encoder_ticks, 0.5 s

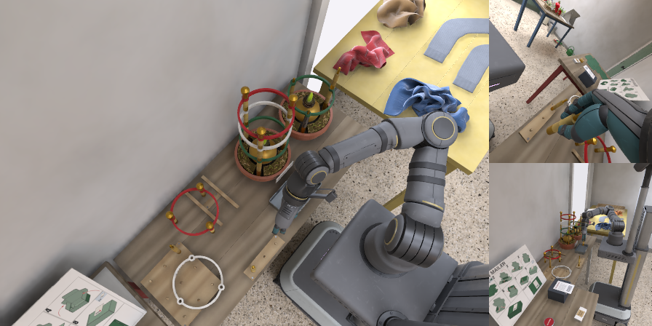R joints 70 77 101 134 -52 58 -38, 316 143 199, 1 -1 -100, -11 99 -1, 9, tips 13 27 105, 21 48 106, 6 50 105. Torso joints 538. Base. Camera 255 350 1106, 27 -28 -92, -75 -66 -2
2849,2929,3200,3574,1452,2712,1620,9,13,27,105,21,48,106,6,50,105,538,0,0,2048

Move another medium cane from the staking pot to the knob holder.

2595,3010,3011,3456,1373,2701,1438,0,14,33,104,19,43,105,5,48,104,537,0,0,2048
